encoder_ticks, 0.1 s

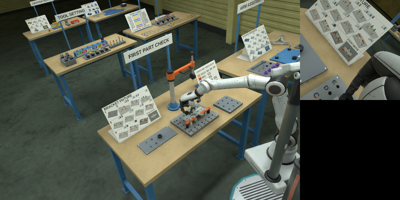R joints -41 12 97 -3 36 -17, 531 461 133, 3 4 -100, 70 71 5, 14, tips 21 41 176, 22 90 178, 9 64 89, -15 60 80, -31 60 72. Torso joints 406. Base. Camera -709 918 1211, 81 -13 -57, -25 -96 -14
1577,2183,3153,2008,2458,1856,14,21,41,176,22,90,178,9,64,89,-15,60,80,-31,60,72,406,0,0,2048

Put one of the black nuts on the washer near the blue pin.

1635,2140,3201,2068,2471,1753,0,23,59,172,24,73,173,9,64,89,-15,61,80,-31,60,72,406,0,0,2048
